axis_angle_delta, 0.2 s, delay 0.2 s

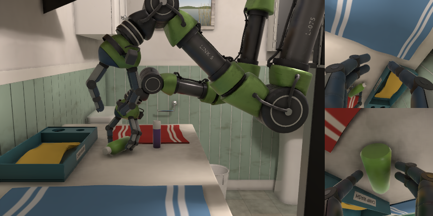R 562 -74 27, 18 32 -93, -87 49 0, 60, tips 0 -39 145, 12 38 147, -12 38 147. L 530 248 208, 17 0 -99, 92 35 16, 33, tips 0 26 146, 12 -24 147, -12 -24 147. Base. Camera 416 910 318, 1 -99 -17, -100 -1 0

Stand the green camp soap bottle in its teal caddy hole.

right position: 0.6 1.0 0.3; rotation: -0.87 0.49 0.00 20.5; gripper: 6.0; thumb: 0.0 0.0 0.0; index: 0.0 0.0 0.0; middle: 0.0 0.0 0.0
left position: 0.0 0.0 0.0; thumb: 0.0 0.0 0.0; index: 0.0 0.0 0.0; middle: 0.0 0.0 0.0
base: 0.0 0.0 0.0
